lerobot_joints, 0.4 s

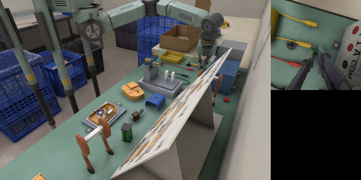R joints -45 103 99 84 89 90 -124, 813 95 24, 2 26 -97, 100 -7 0, 9. Torso joints 608. Base. Camera 675 -786 461, -22 78 -58, 97 25 -3
{"j1.pos": -44.5, "j2.pos": 102.8, "j3.pos": 99.2, "j4.pos": 83.8, "j5.pos": 88.8, "j6.pos": 90.5, "j7.pos": -123.9, "grip.pos": 7, "t1.pos": 608.3, "forward.pos": 0.0, "left.pos": 0.0, "turn_left.pos": 0.0}

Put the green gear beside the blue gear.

{"j1.pos": -44.6, "j2.pos": 103.1, "j3.pos": 98.9, "j4.pos": 85.0, "j5.pos": 88.4, "j6.pos": 90.8, "j7.pos": -124.9, "grip.pos": 6, "t1.pos": 608.4, "forward.pos": 0.0, "left.pos": 0.0, "turn_left.pos": 0.0}
